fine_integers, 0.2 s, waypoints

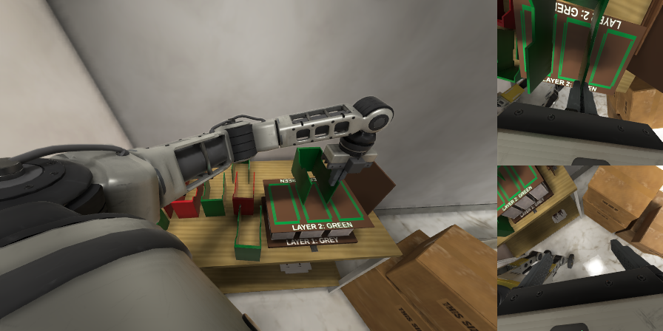R 267 -362 405, 36 14 -92, 36 -93 0, 110. L 520 52 268, -1 0 -100, 66 -75 0, 3. Base. Head 38 43. Camera 105 51 637, 58 45 -68, 62 -79 0
26657,-36247,40451,-29588,-5460,-6020,11000,52020,5222,26783,-29384,-11016,70,328,0,0,0,6644,7511

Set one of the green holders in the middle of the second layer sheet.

26643,-36225,40474,-29583,-5464,-6027,11000,52283,2766,25983,-29400,-11017,-26,0,0,-2,-3,6640,7511
